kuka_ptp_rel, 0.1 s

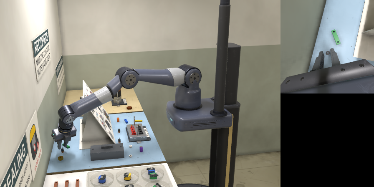R joints -16 88 20 -27 67 87, 755 107 40, 22 -38 -90, -87 -49 -1, 22. Torso joints 581. Base. Camera 562 1568 771, -14 -94 -31, -99 15 -2

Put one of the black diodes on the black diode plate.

PTP_REL {A1 0.02, A2 0.17, A3 -0.13, A4 -0.01, A5 -0.05, A6 0.00}
